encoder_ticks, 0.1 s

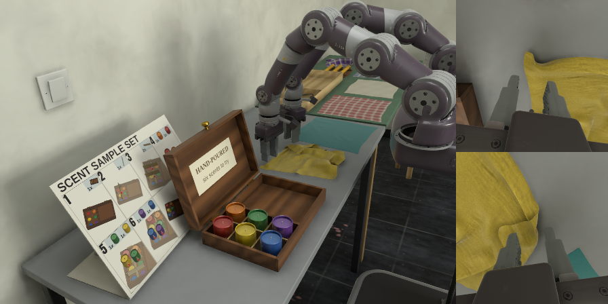R joints -16 51 14 80 2 34 -49, 511 -55 53, 1 2 -100, 90 -44 0, 34. L joints -9 59 -3 92 2 32 -3, 520 112 54, 1 -2 -100, -19 -98 2, 34. Torso joints 722. Base. Camera 10 1146 650, 49 -75 -45, -85 -52 -6
1864,2628,2209,2958,2065,2437,1491,34,1945,2716,2013,3092,2068,2410,2013,34,722,0,0,2048

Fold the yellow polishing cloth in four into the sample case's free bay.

1864,2566,2223,3018,2066,2427,1490,35,1948,2659,2022,3151,2068,2401,2009,34,722,0,0,2048
